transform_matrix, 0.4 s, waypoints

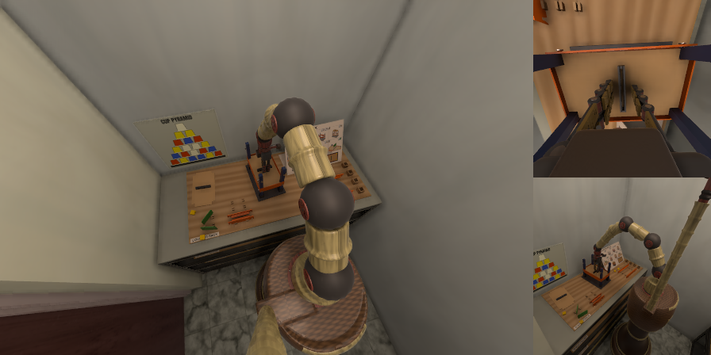R 666 15 150, 0 1 -100, 100 8 0, 36. Base. Camera 47 174 1053, 51 -14 -85, -26 -96 0
matrix: -0.079 0.997 0.003 0.666 0.997 0.078 0.005 0.015 0.005 0.004 -1.000 0.150; gripper: 0.036
base: 0.000 0.000 0.000

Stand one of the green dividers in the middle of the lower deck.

matrix: -0.087 0.996 0.002 0.664 0.996 0.087 0.004 0.019 0.004 0.003 -1.000 0.184; gripper: 0.020
